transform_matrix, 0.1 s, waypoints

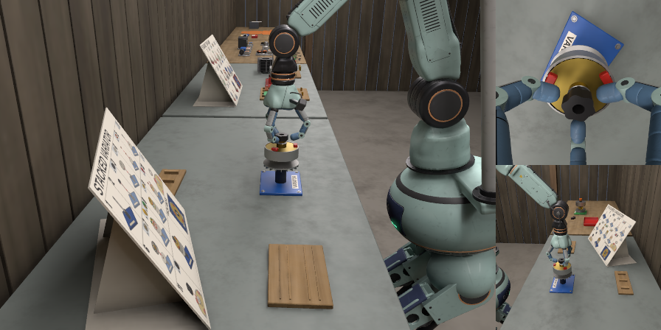R 346 3 127, -1 -1 -100, 100 -1 0, 44, tips 0 -30 132, 25 15 132, -26 15 133. Base. Camera 372 1157 512, 5 -93 -37, -100 -5 0
matrix: 0.014 1.000 -0.005 0.346 1.000 -0.014 -0.007 0.003 -0.007 -0.005 -1.000 0.127; gripper: 0.044; thumb: 0.000 -0.030 0.132; index: 0.025 0.015 0.132; middle: -0.026 0.015 0.133
base: 0.000 0.000 0.000

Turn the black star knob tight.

matrix: -0.787 0.617 0.002 0.346 0.617 0.787 -0.007 0.003 -0.006 -0.005 -1.000 0.127; index: 0.026 0.015 0.132
base: 0.000 -0.001 0.000
